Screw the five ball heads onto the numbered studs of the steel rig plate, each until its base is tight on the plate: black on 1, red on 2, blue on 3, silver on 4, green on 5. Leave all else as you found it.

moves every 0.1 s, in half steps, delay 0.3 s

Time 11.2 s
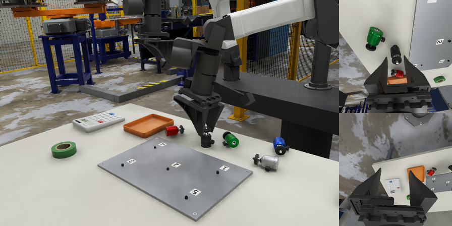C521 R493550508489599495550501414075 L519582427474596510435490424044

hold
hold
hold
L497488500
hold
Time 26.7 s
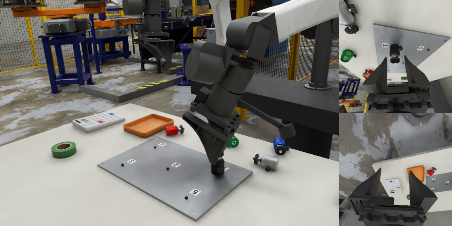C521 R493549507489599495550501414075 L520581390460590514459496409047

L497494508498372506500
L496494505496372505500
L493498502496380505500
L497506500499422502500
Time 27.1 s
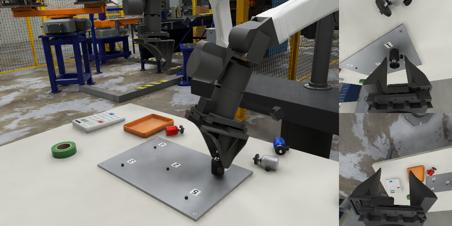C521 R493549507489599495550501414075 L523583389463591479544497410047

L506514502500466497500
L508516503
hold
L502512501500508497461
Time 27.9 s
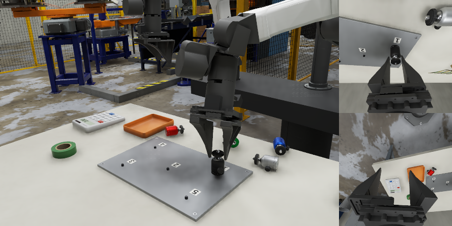C521 R493549507489599495550501414075 L522580389482589459590499457031

L499500502501630498500
L502510501502630497500
L502510501504630495500
L502508501504610495523
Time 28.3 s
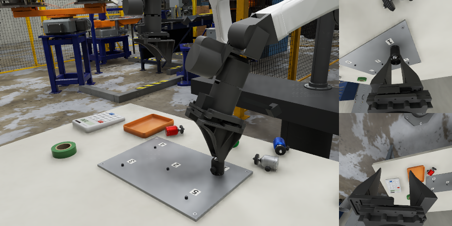C521 R493549507489599495550501414075 L521581389459590485527496404024

L499496502503528500500
L497488500501438506500
L502488497501384506500
L503486500501372506500
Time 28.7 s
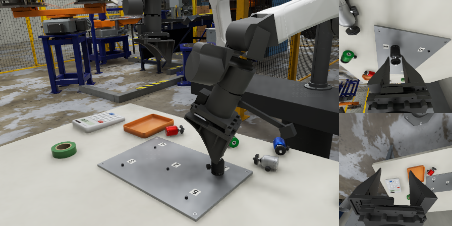C521 R493549507489599495550501414075 L521581390462591518451496413044

L499492504501372506500
L498498509499374504500
L499498507499372504500
L495498503498388506461
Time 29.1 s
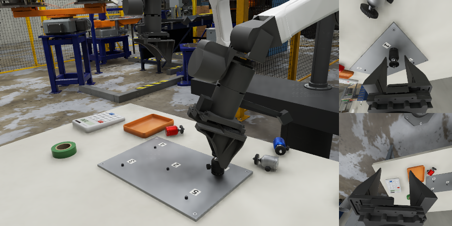C521 R493549507489599495550501414075 L522582389460591487524496403047

L495498496499470504500
L499496494500562500500
L497498500498616499500
L497500500498630499500
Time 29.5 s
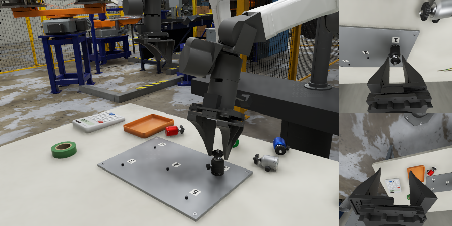C521 R493549507489599495550501414075 L522580389477589461585499447025

L499510502500630497500
L502518501499632494500
L502518501501630496500
L502516501501614496523
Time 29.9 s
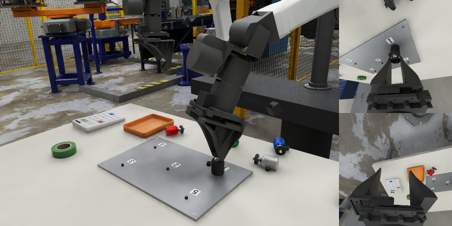C521 R493549507489599495550501414075 L521580389458590486528497404024

L499506502500532500500
L499496502500438503500
L502494497500384503500
L500486500499372504500
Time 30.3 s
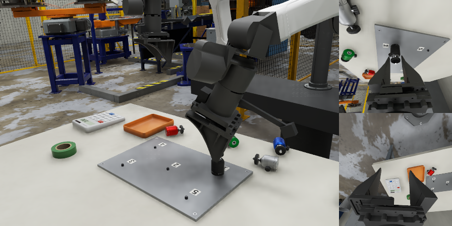C521 R493549507489599495550501414075 L521580390461590518451496413042

L496488505498372506500
L498494506498372506500
L498496506498372506500
L493496502498388506461
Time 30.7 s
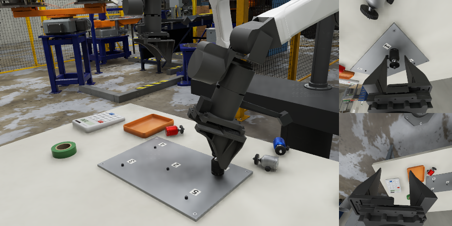C521 R493549507489599495550501414075 L522583389460591487523496403047

L492494497499470504500
L498496496500560500500
L498498503501616498500
L499500502500628497500
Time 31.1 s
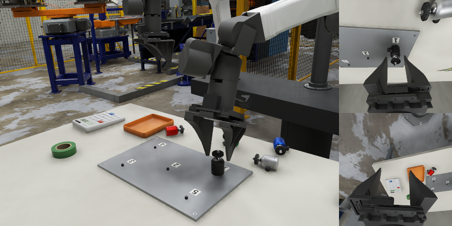C521 R493549507489599495550501414075 L521580389477589461585499447033

L502508501501630496500
L503518502502630494500
L503518502502630494500
L504514501502612497523
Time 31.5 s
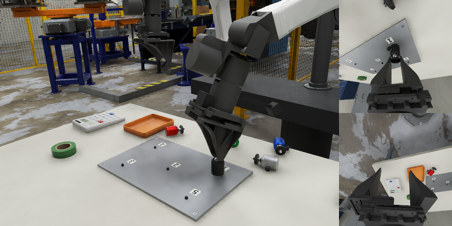C521 R493549507489599495550501414075 L521580389460590481538497407024

L502506501503530500500
L500496500500438503500
L502494497500386503500
L503488500501372506500
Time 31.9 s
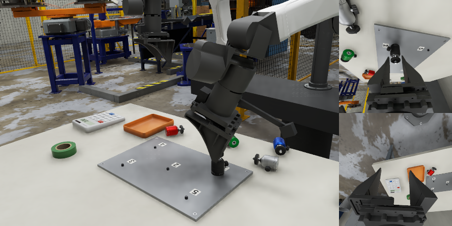C521 R493549507489599495550501414075 L521580390461590518451496413044

L496490505501370506500
L495494506499374504500
L493494505496372505500
L493500502496380505500
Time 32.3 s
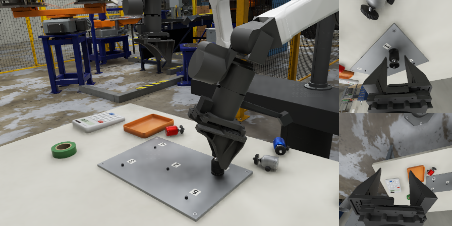C521 R493549507489599495550501414075 L522583389460591487523497403047

L499510502499420502500
hold
L508516503499492494500
hold
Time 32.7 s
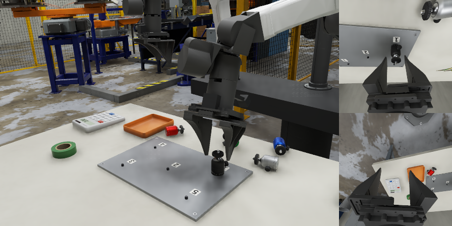C521 R493549507489599495550501414075 L521580390479589460587499451047

hold
L495494496499550502461
L492484494500600503500
L497478500499626502500
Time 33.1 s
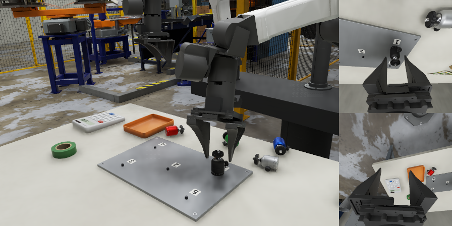C521 R493549507489599495550501414075 L522581390483590459591498458047

L496478499500628503500
L497488500502630501500
L499498502504628498500
L499498502504628498500
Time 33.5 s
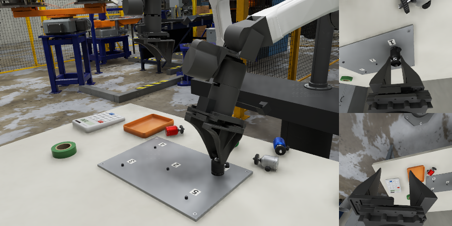C521 R493549507489599495550501414075 L521582389463590476547496412027

L499496502504612498520
L497486500503528502500
L496478499502438507500
L501484498503384505500
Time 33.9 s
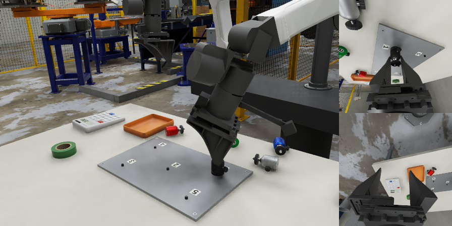C521 R493549507489599495550501414075 L521582389460591512462495408029

L503488502503370505500
L501494506501370506500
L499500507500372503500
L498498506499372504500
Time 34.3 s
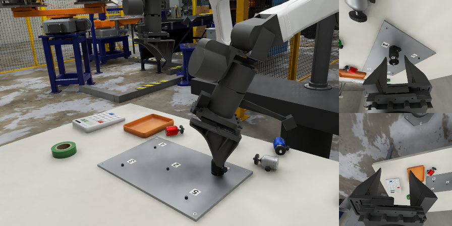C521 R493549507489599495550501414075 L521581389457590497501497400047

L495498503499388504461
L497496498498472503500
L499496494500562500500
L496498502498616499500
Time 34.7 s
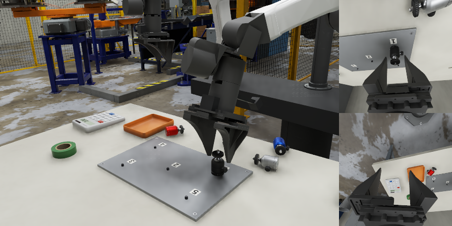C521 R493549507489599495550501414075 L522580390473589464578498437047

L496500502498628499500
L500508500500630497500
L502518501501630496500
L503518500501628496500
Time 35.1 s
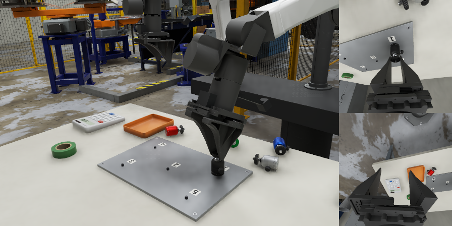C521 R493549507489599495550501414075 L521579389462589476548497412024

L503516500501612496523
L500506500501532498500
L498496499500440503500
L504492495500384503500
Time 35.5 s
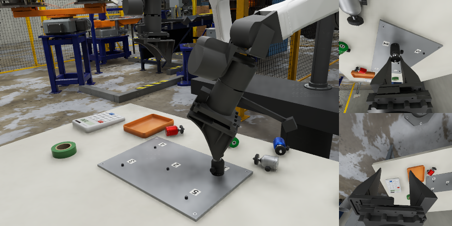C521 R493549507489599495550501414075 L521580389458590513463496407024

L503488500501370506500
L496488505499370507500
L497494508499372504500
L495494506499374504500
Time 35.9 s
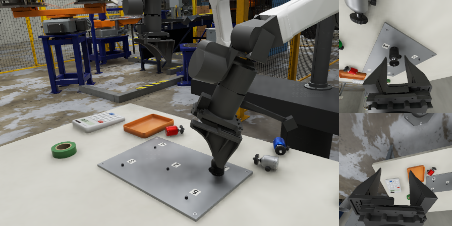C521 R493549507489599495550501414075 L522582389458591497501497400047

L493496502498390506461
L494498498499470504500
L500498497500560500500
L498498503498616499500
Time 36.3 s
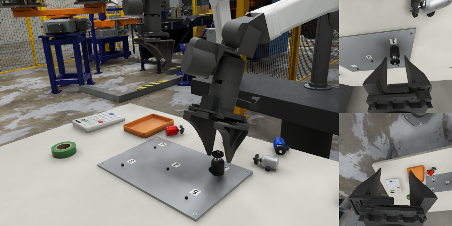C521 R493549507489599494550501414075 L522580390473590465577498437042

L498500503498628499500
L499510502500630497500
L502518501501630496500
L502518501501630496500
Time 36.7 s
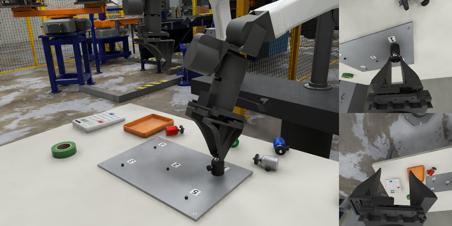C521 R493549507489599495550501413075 L521579389464589473557498418024

L502516501501612496523
L500506500501530498500
L499496502499438502500
L502492497500386503500
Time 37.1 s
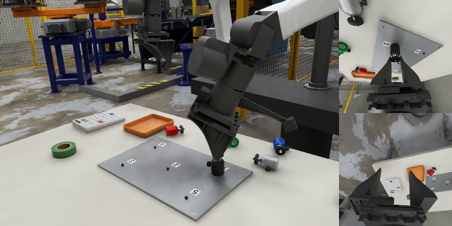C521 R493549507489599494550501414075 L521580389459590513463496407028

L502488501501372506500
L498490503499372507500
L498496506499372504500
L498494506499372504500
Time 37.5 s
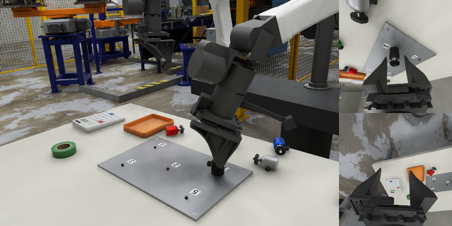C521 R493549507489599495550501414075 L522582389458591497501497400047

L495498503498380506500
L497506500498422503500
L503516502500466497500
hold
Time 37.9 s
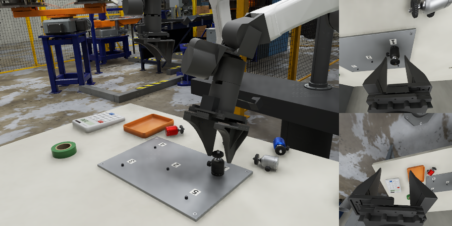C521 R493549507489599494550501414075 L522580390473590465578498437047

L503512502500498497500
hold
hold
L498498499498550499461
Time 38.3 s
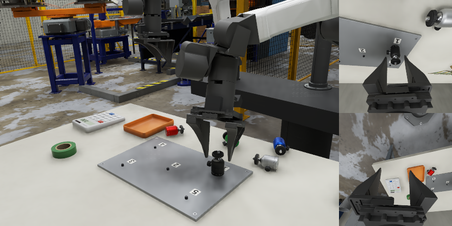C521 R493549507489599494550501414075 L522581390482589459591499458047

L497488495499598502500
L498482499499626502500
L494480498499628502500
L496488499500628500500
L498496499503630500500
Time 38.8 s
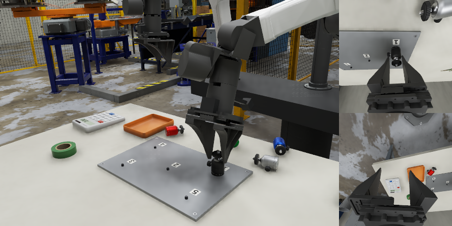C521 R493549507489599494550501414075 L522582389472590466573497432027

L497498500504626498500
L496494502506610499521
L493486502505528504500
L493478502501438508500
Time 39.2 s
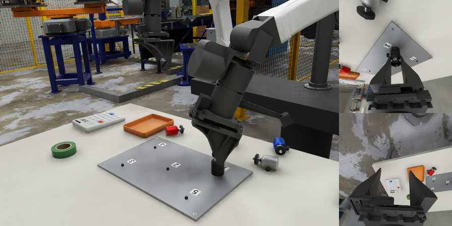C521 R493549507489599494550501414075 L522582389458591499493495400026

L501484498501386506500
L503488502503372505500
L499496504502370504500
L499502507500372503500
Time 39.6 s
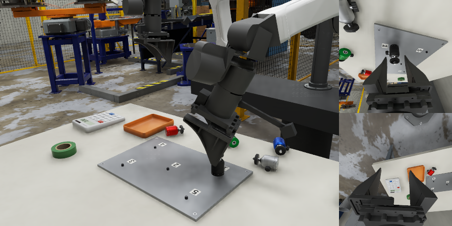C521 R493549507489599494550501414075 L520581389458590510469496405047

L498500506499372504500
L495502503498390506461
L497500498498472503500
L498496496500562500500
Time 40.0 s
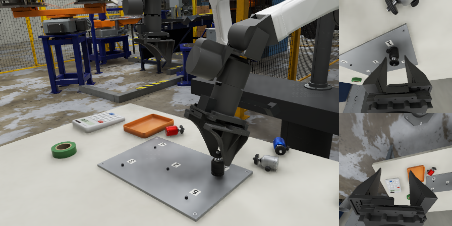C521 R493549507489599494550501414075 L522581389463590478544497410047

L496496502498616499500
L496498502498628499500
L499508502500628497500
L502516501501630496500
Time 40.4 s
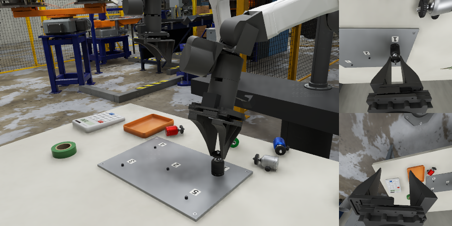C521 R493549507489599494550501414075 L521579389470589466573498432024

L502516501501630496500
L502514501501614496523
L499506502500530500500
L497496500500440503500
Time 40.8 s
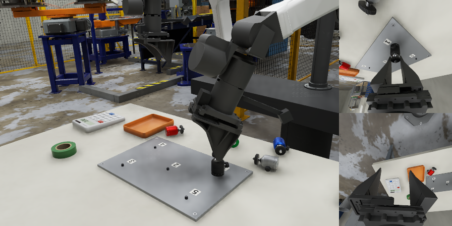C521 R493549507489599494550501414075 L521580389456590495506497400024

L502492497500384503500
L502488501501370506500
L499490504499370507500
L496494505499386504461
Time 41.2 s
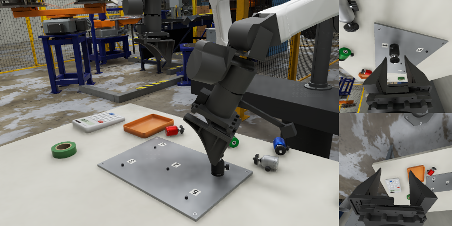C521 R493549507489599494550501414075 L521581390458590511468496405047

L494484501499460507500
L489480494499542507500
L496496502500588500500
L503508500501600496500
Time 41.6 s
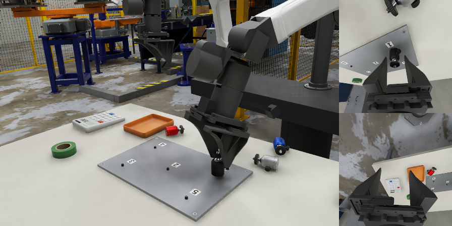C521 R493549507489599494550501414075 L523582390465590476551497414047

L504510498501600496500
L502508501502594497500
L501508498502562497500
hold
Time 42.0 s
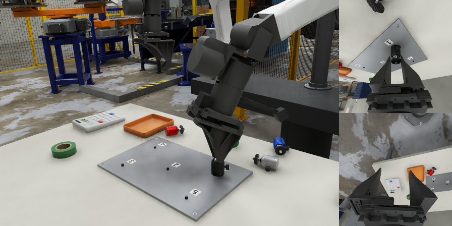C521 R493549507489599494550501414075 L521581389457590489519497402027

L501506498503510500500
hold
hold
L503508500503536500500
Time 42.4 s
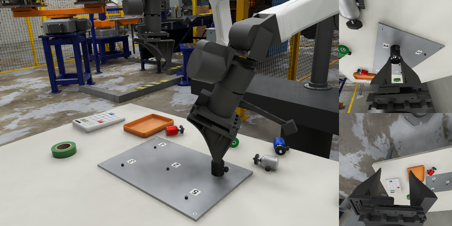C521 R493549507489599494550501414075 L521581389459591510468496405024

L503506500503556500523
L500496500502508501500
L500488500498438503500
L500486497499388504500
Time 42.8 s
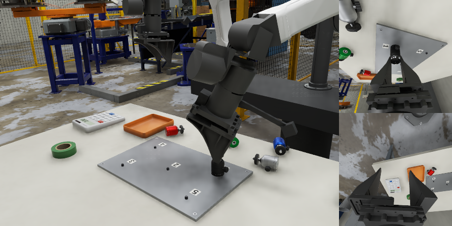C521 R493549507489599494550501414075 L521581389459590513463496407024

L501488496501384506490
L501496498500454503464
L500502500500532500500
L500502500498578499500
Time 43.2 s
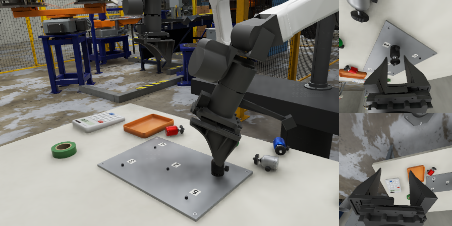C521 R493549507489599494550501414075 L521581389457590497500497400047

L498502499501586498500
L497502500501562498500
hold
hold
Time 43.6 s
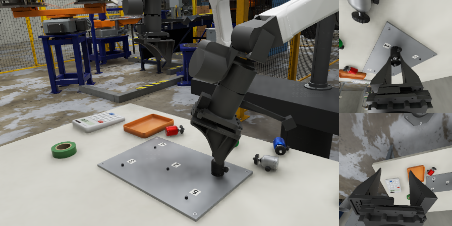C521 R493549507489599494550501414075 L522582389458590504484497401024

hold
L494500501499514504520
hold
L496502499
hold
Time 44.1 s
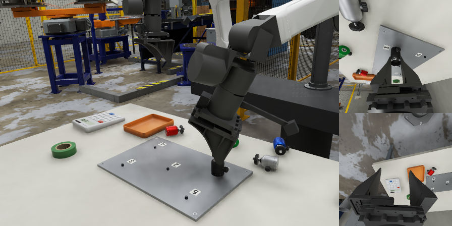C521 R493549507489599494550501414075 L522582389460591510470498404024

L500480500
L501442498501504506500
L493424515500496510500
L478430547499484514500
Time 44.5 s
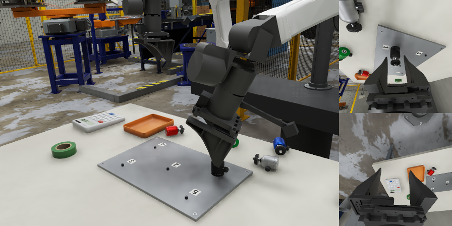C521 R493549507489599494550501414075 L522582389460591511466497406044

L466448578499472517500
L460468604499470520500
L460484617501470518500
L462496618502472517500
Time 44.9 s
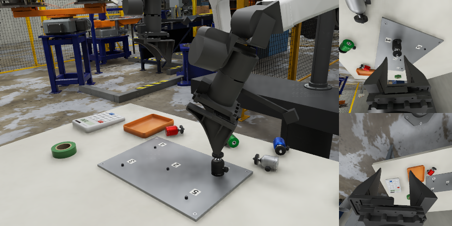C521 R493549507489599494550501414075 L521574393457589510470496405044

L462506615502470517500
L460518614502470514500
L457524614502470514500
L457532614500470516500
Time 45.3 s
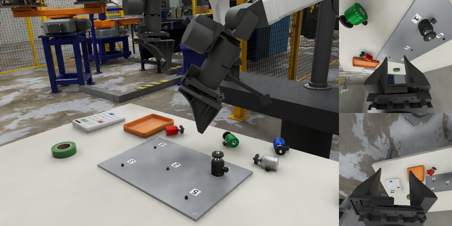C521 R493549507489599494550501414075 L513572414446584501490494401044

L465538602502472514500
L472544583501474511500
L481540556501482508500
L489524530
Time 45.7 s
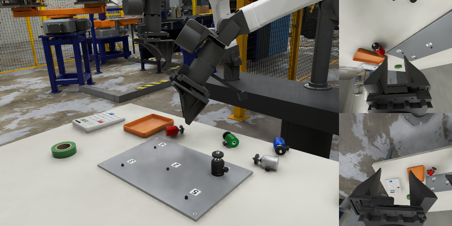C521 R493549507489599494550501414075 L506575436439579490511496401044

L493508512
L493502505500498503500
hold
hold
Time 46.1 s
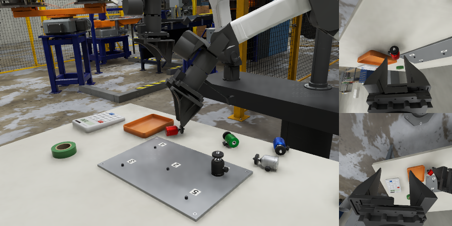C521 R493549507489599494550501414075 L503581447437576482524497403044

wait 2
L494528501500500503500
L497552500
L502558501
L504548498
L504534501
